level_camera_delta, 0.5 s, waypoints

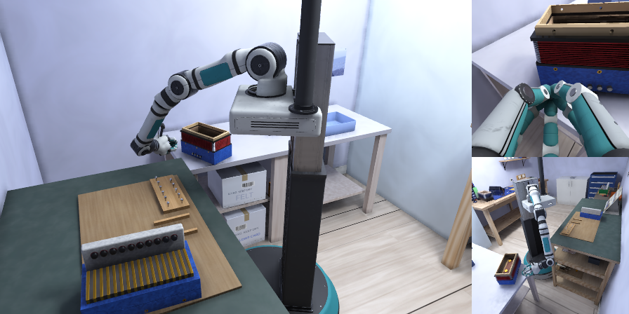R -330 751 1682, 45 33 83, 32 81 -49, 3, tips 0 -9 147, 9 -3 147, 6 8 147, -5 8 147, -8 -3 147. Base. Camera 1510, 0 44 90, 100 1 0

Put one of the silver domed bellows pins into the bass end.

R530520536511500497497t500512493i484505490m489486489r512486488l515504490 B500500500
